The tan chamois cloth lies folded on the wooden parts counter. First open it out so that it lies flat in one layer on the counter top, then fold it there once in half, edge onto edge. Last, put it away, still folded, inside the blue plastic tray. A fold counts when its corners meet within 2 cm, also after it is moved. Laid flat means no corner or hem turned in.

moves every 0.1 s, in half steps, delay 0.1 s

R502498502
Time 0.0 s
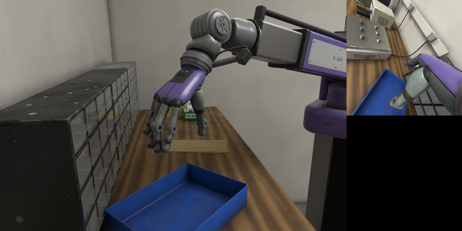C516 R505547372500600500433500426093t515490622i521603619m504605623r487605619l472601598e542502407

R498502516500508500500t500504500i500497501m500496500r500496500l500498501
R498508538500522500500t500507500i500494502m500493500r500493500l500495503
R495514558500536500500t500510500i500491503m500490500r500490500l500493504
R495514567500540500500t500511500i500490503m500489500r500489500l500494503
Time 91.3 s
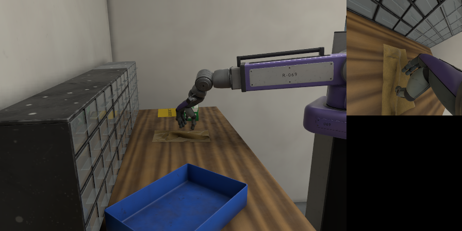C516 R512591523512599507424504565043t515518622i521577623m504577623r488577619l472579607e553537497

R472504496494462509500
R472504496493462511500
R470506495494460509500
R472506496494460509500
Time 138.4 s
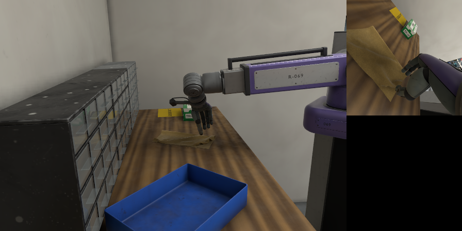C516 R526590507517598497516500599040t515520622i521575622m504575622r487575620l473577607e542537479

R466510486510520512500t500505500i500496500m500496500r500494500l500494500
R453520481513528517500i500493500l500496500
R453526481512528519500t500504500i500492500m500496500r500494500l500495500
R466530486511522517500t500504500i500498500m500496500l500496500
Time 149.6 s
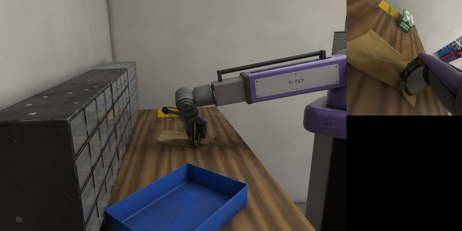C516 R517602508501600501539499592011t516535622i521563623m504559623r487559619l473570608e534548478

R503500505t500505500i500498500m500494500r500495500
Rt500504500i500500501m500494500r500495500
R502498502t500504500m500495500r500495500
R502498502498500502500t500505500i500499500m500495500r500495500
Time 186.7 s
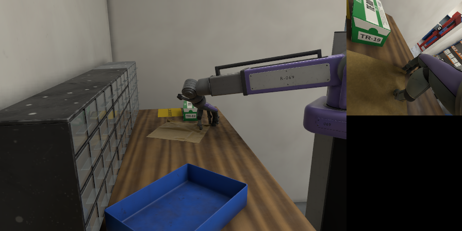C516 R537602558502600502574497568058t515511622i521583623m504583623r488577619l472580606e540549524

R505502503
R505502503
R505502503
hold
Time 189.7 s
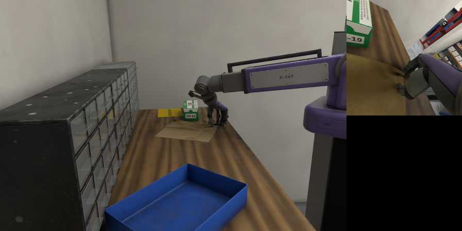C516 R548602560497600497574504567031t516526621i521571622m504573622r488570619l472572607e553546527

R505498503t500502500i500499500m500498500
R505498503t500502500i500498500m500498500r500498500l500498500
R505500503500500502500t500503500m500498500l501498500
R505500503i500498500r500498500l501498500
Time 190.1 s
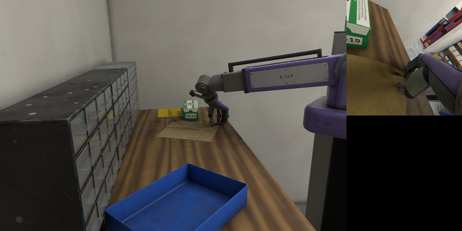C516 R549602561496600496574505567027t516528621i521569622m504570622r488568619l472570607e554546528

R505500503498500502500i500498500m500498500r500498500l500498500
R505498503498500502500t500502500i500498500m500498500r500498500l500498500
R505498503i500498500m500498500r500498500l500498500
R503498503500500502500t500502499i500498500m500498500r500498500l500498500
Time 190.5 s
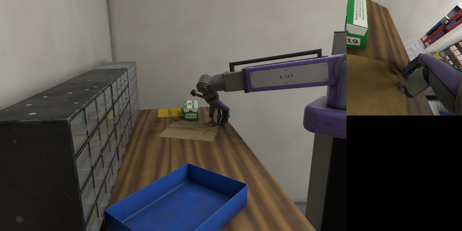C516 R550602562495600495574507567022t516530621i521567622m504568622r488565619l472567607e555546530

Rt500502499i500498500m500498500l500498500
Rt500502500i500498500r500498500
Rl500498500
Rt500502500m500499500
Ri500498500m500498500r500498501l500498500
Rt500502500
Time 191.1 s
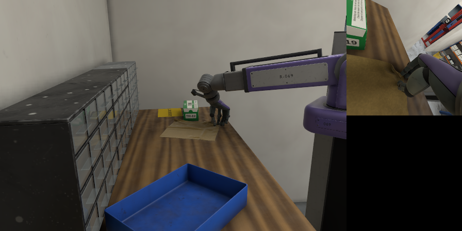C516 R550602563494600495574508567016t516533620i521564622m504565622r488562619l472563607e556546530

R502500498502500498500i500498500
R502500500508500493500t499502500i500498500m500498500r500498500l500499500
R503500503510500490500t499502500l500498500
R503502505511500488500t500503499i500498500m500498500r500498500
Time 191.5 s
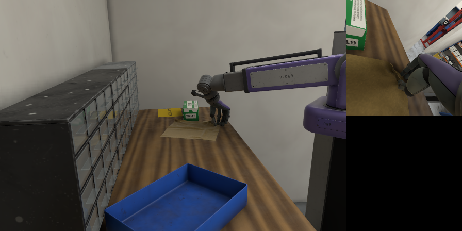C516 R551602563497600497574504567012t516535620i521562622m504563622r488560620l472562607e556546529

R505502505508500490500m500498500r500498500l500498500
R507500504t500502500i500498500l500498500
R507498504t500500501r500498500l500498500
R509498506t499499501m500499500r500498500l500498500
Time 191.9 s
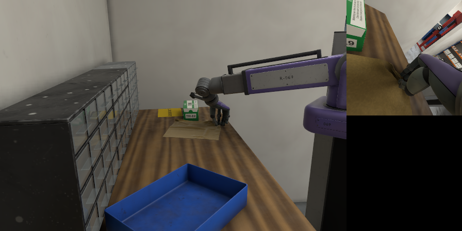C516 R552602564502600502574497567008t516537620i521560622m504560622r488558620l472560607e554548528

Rr500497500l500498500
R503500503m500499501l500498500
Rt500499501
hold
Rm500499500r500499500l500499500
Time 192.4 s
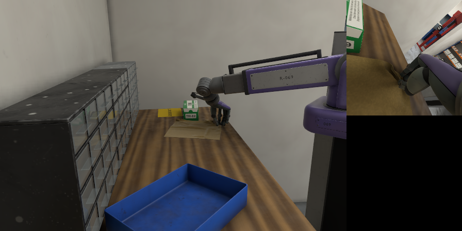C516 R553602565502600502574497567008t515536621i521559622m504559623r488555620l472557607e555548529

Rt500501500i500499500m500498500
R500498500495500505500t501506498i500497499m500497499l500498500
R500498500489500512500i500496499r500499500
R502496502486500515500t500506498m500498499
R503496503486500515500
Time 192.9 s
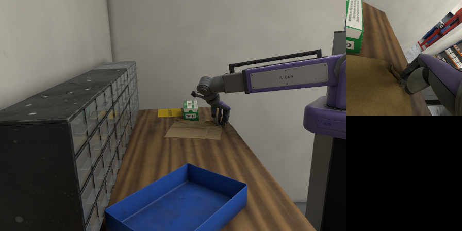C516 R553602565500600500574500568004t516539621i521557622m504557623r488554620l472555607e556547531

R503496503487500513500
R504498501489500514500i500499500m500499500r500499500
R502498500492500510500l501499500
hold
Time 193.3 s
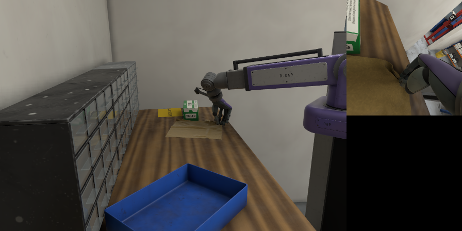C516 R553602565489599490573515567000t515542619i521555621m504556622r488553620l472555607e561544534

Rt500502500i500498500m500499500r500499500
Rl500499500
R500498498502500498500m500499500r500499500
Rt500503499i500498499m500499500r500499500l500499500
Rm500499500r500499500l500499500
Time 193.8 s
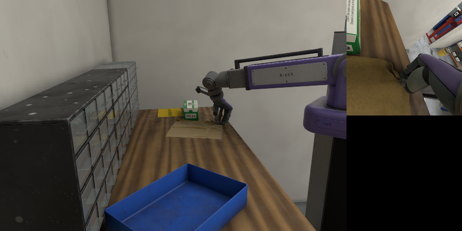C516 R553602566487598488573517566000t515543620i521555621m504554622r488552620l472553607e562544535

Rm500499500
hold
hold
R500494498
R498490498
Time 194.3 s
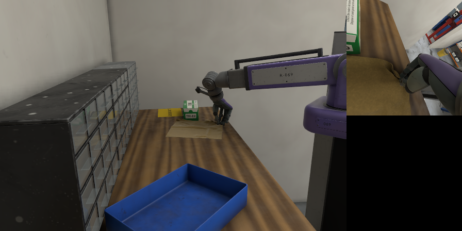C516 R553602565487599489573517566000t515543620i521555621m504553622r488551620l472552607e562544535

R499486496
R499484496
R499488496
Rr500499500
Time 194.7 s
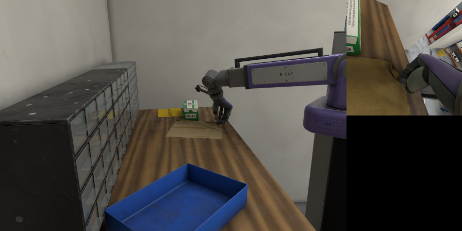C516 R553599565487599489573517566000t515543620i521555621m504553622r488551620l472552607e561542534

Rt500496502i500509502m500501501r500498500l500499500
Rt500499503i500505502m500497501r500497500l500497499
Rt500500502
Rt500503501m500495500
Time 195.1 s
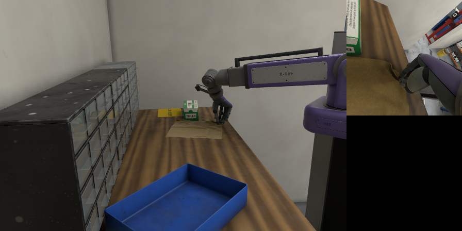C516 R553599565487599489573517566000t515541621i521560622m504553623r488549620l472551606e561542534

Rt500501500i500496499m500499500r500503500l500502501
R498490498500498498500t500493500i500499500m500507501r500508499l500510502
R497480493502496498500t500491500i500502501m500511500r500512500l501509501
R491476486507490495500m500508499r500509500l500511501
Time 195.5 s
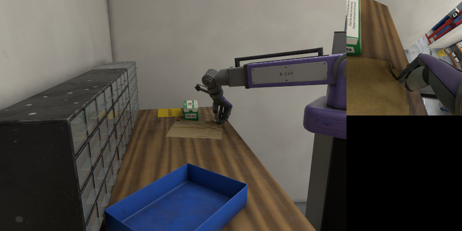C516 R553599565488599489573517566000t515542622i521558622m504551623r488549620l472551606e561541534

R484482478512482490500t500496500m500505499r500507500
R477488474515476487500r500504500
R477494472515474487500l500502500
R479500473515476487500
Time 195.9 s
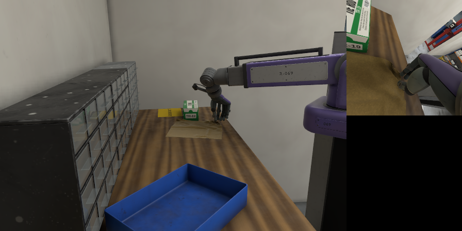C516 R550595562494600495566508575012t515534622i521561623m504561623r488561620l472563608e559540528

R483504476515478489500
R489504485510484492500
R495502493
hold
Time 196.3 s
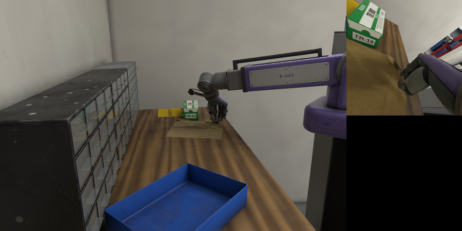C516 R547595558502600503555497583012t515534622i521561623m504561623r488562620l472564608e556543519

hold
R496502501498514500500
R491506504498528498500
R489508506497536497500
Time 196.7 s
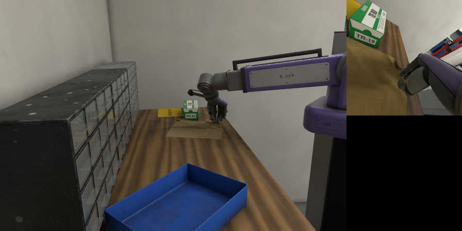C516 R547596558503600503556496583012t515534622i521561623m504561623r488562620l472564608e555543519

R489508506497536497500
R490508506497536497500
R490510508497536497500
R490514506497532497500
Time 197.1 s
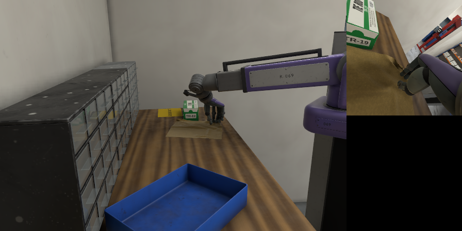C516 R545598559505600500574496567012t515534622i521561623m504561623r488562620l472564608e546545525

R491518504496524499500
R495520503498514500500
R500518502
R500512498
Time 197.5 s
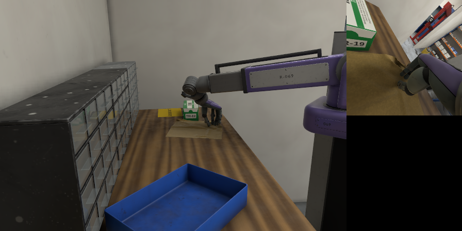C516 R543601560505600497584497554012t515534622i521561623m504561623r488562620l472564608e540548531

R500504498
hold
Rt500499500
Rt500499500
R500498498
Rt500499500
hold
R500500500
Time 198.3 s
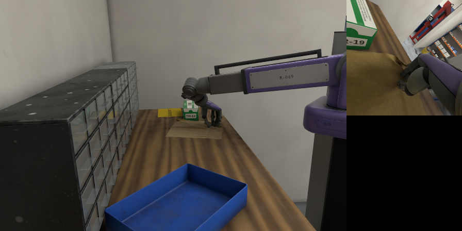C516 R543602560505600497584497553012t515534622i521561623m504561623r488562620l472564608e540549531

Rt500497500i500503500m500503500r500503500l500503500
R500500498500500498500t500493500i500506500m500507500r500506500l500506500
R500502498t500488500i500510500m500510500r500508500l500509500
Rt500484500i500511500m500511500r500509500l501508500
R502500500t500480500i500512500m500511500r500510500l500511499
R502500500t501477500i500512499m500511500r500511500l500511498
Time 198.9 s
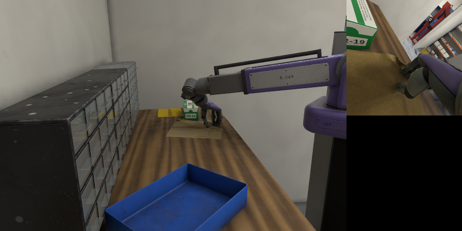C516 R543602560506600498584496554025t515529621i521569624m504569623r488569620l472571608e540549531

R504500501t501475499i500515499m500511500r500512500l500512497
R506502501500500502500t501475498i500520498m500512500r500513500l500511497
R507502504t500475497i501524497m500512500r500513500l500510497
R505500503t500477497i501525495m500512500r500512500l500509496
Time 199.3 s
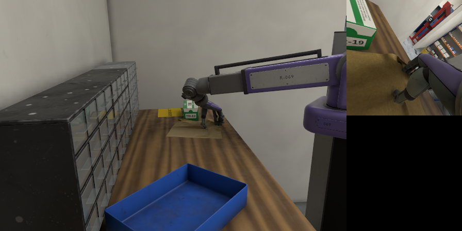C516 R544602561506600497584496554057t516508620i521579623m504582623r488582620l472584606e541549532

R505500503t500481497i501522493m500511500r500512500l500508497
R506498501t500499502i500508498m500511500r500510500l500507496
R508498502t501506504i500499500m500509500r500509500l499507496
R507498504500500502500t501509504
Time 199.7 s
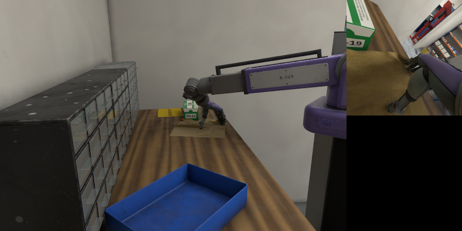C516 R545603561505600497584497553093t516481618i522608617m504598623r488599620l472596601e542549532

Rt500505502
R505500503t499504501i500499501
R508500502t498503501
R508500502
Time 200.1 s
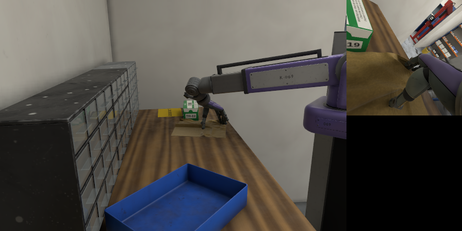C516 R546603562504600497584498554093t516490622i521604619m504604623r487604620l471601599e543549533

R508500502t499503501
R505500503
R507500504
R505500503500500500500t500503500
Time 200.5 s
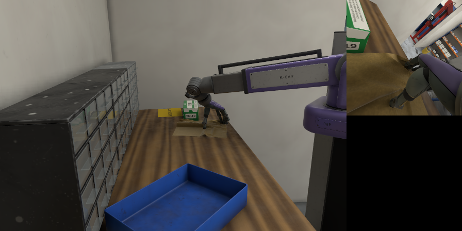C516 R547602563504600497584498553093t514490622i521603619m504604623r487604620l471601599e545548533

R506500501
R506500501t501503500
R508500502
R507500504
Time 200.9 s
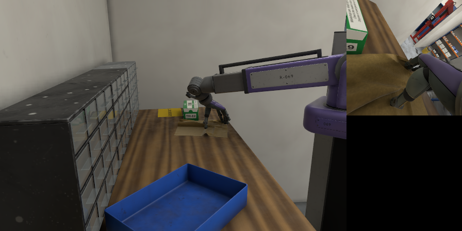C516 R548603564504600496584499553093t514492622i521603619m504604623r487604620l471601599e546548534

R505500503
R505500503500500500500
R505502503t501500500
R507502504500500502500
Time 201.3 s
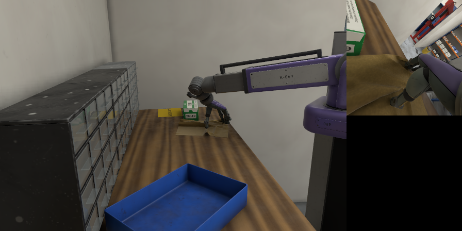C516 R549603564504600496584499554093t515493622i521603619m504604623r487604620l471601599e547548535

R507500504
R508500502
R506500501500500500500t501500500
R506502501
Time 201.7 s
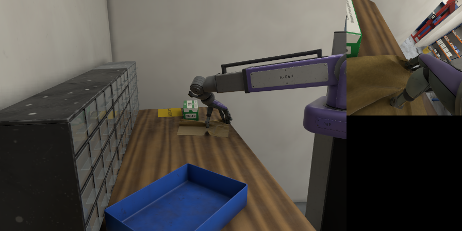C516 R550603565503600496584500554093t515492622i521603619m504604623r487604620l471601599e548548536

R505502503500500502500
R507502504
Rt500500501
R504502501
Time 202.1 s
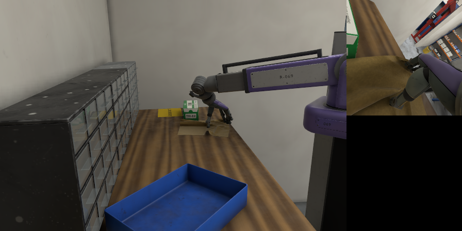C516 R552603566502600496584501553093t516492622i521603619m504604623r487604620l471601599e550548536

Rt499500500m500501499
hold
hold
Rm500501500
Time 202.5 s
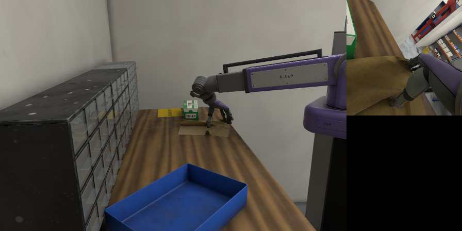C516 R552603566502600495585501553093t515491622i521603619m504604622r487604620l471601599e550548536

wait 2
R500496498
R500488498m500500501
R500476498
R500466498
R500474498
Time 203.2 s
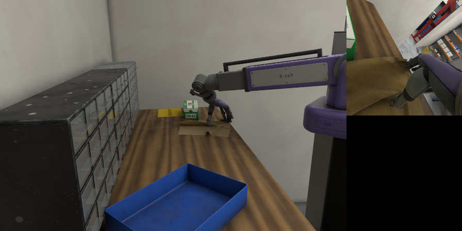C516 R552600566502600495584501554093t515491622i521603619m504605623r487604620l471601599e550546536

R500486500
hold
hold
hold
R485480484500496500500t500504500i500497501m500497500r500498499l500498501
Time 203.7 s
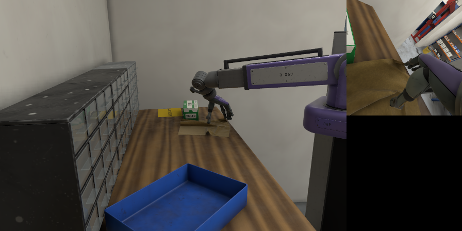C516 R552597566502600495584501554093t515491622i521603619m504605623r487604620l471601599e550544536

R470462469500492500500t500507500i500494502m500493500r500494499l500495503
R455458455500482502500t500510500i500491503m500490500r500491499l501493504
R448468447500472502500t500511500i500490503m500489500r500490500l501493503
R441476442502466502500t500512500i500489502m500489500r500489500l501493503
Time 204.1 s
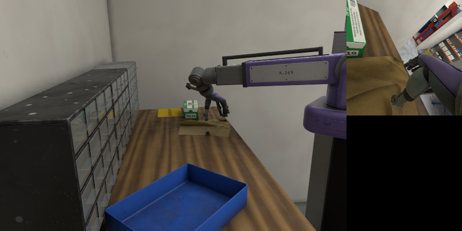C516 R547592562502600495581501558086t515497622i521598621m504599623r488599619l472597601e547539532

R439482441502464502500t500512500i500489501m500489499r500489500l500492503
R439486441502464502500t500510500i500489501m500489500r500489500
R439490441502464502500t500507500i500494500m500495500r500495500l500493502
R440492439502466502500t500504500i500496500m500495500r500495500l500498501
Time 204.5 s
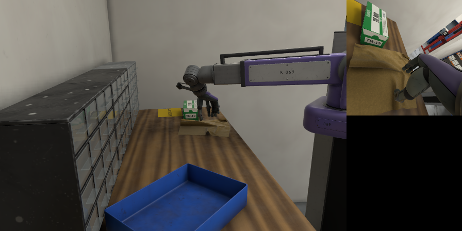C516 R536589551502600497566501576059t515511622i521584623m504585623r488586619l472588605e542536518

R441496442502466502500t500496500m500499500l500497501
R439500441502464502500t500501500i500495500m500497500l500497501
R441504442502464502500t500497500i500499500l501500500
R443504444502466502500t500503500m500499500l500498500
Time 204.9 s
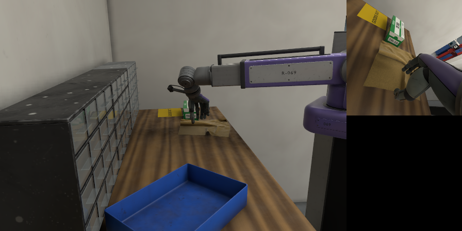C516 R524588540501600499546501589053t515512622i521580623m504581623r488581619l472584606e537536506

R448504447500470502500i499500500m500499500l500499500
R457504456500474502500t500507499i500497500m500498500
R467504466500480502500t500501500i500501500m500501500l500501500
R482500482m500501500l501498501
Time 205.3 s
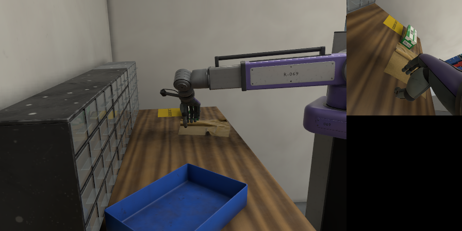C516 R512589529501600500525500597047t515517622i521577623m504579623r488581619l472582606e533537496

R493498492500496502500l500498500
Rl500499500
hold
R500500500
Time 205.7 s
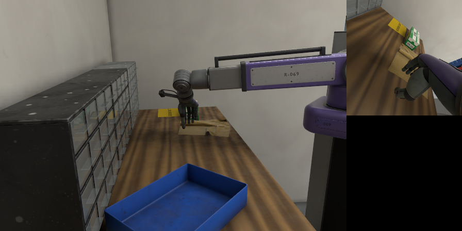C516 R511589527500600499522501598050t515515622i521580623m504580623r488581619l472581606e533537494

hold
hold
R500500500
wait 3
R506506518
R513514536502500500500
R515522551
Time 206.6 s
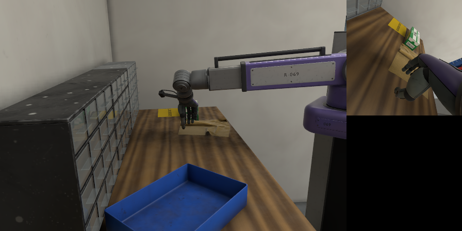C516 R511590528500600499522501598050t515515622i521580623m504580623r488581619l472581606e533537495

R519524553
R518524555502500500500
R518526555
R514530548
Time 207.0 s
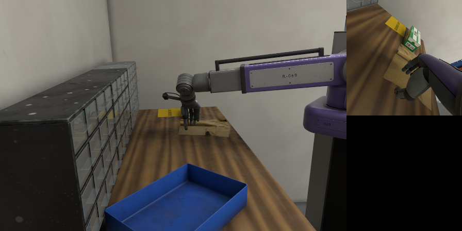C516 R514594537500600500522500598050t515515622i521580623m504580623r488581619l472581606e536541503

R513534536
R508530520
R503524507
R500514500
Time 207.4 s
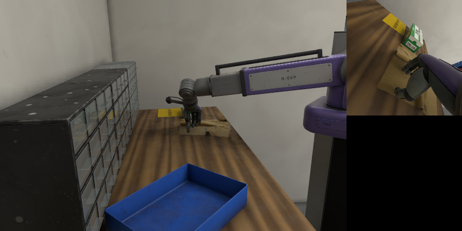C516 R516600546500600501522500598050t515515622i521580623m504580623r488581619l472581606e537547510

hold
hold
R493500492
R485500484
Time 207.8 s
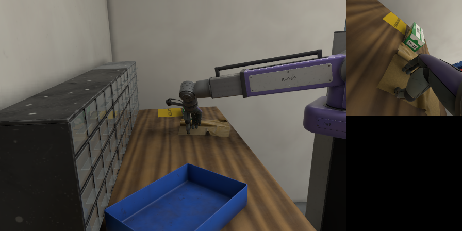C516 R516602546500600501522500598050t515515622i521580623m504580623r488581619l472581606e537548510

R477500476
R470500469
R465500464
R462500461
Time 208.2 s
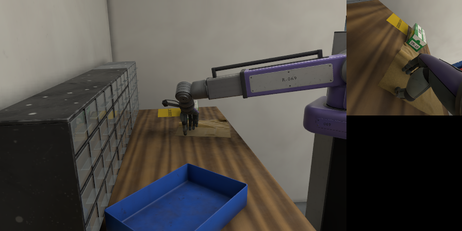C516 R512602542500600501522499598049t515516622i521580623m504580623r488581619l472581606e534548507

R458500460
R458500460
R456500457t500498500
R458500458
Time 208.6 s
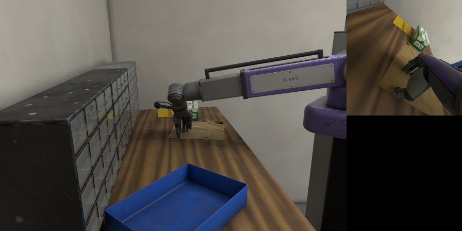C516 R505602536500600501522499598049t515516622i521580623m504580623r488581619l472581606e526548501

R456500457
R458500460t501498500
R461500463
R468500468
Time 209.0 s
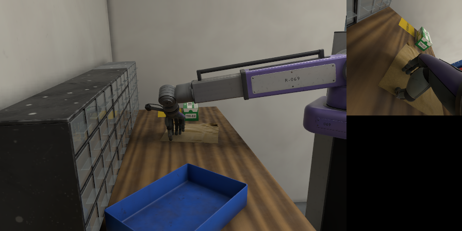C516 R496602528500600501522499598050t515515622i521580623m504580623r488581619l472581606e518549495

R475500474t501498501
R480500481i500499500m500499500r500499500
R488500489t500504500i500496500m500498500r500495500l500496501
Rt500501500i499500500m500500499r500499500l500501500
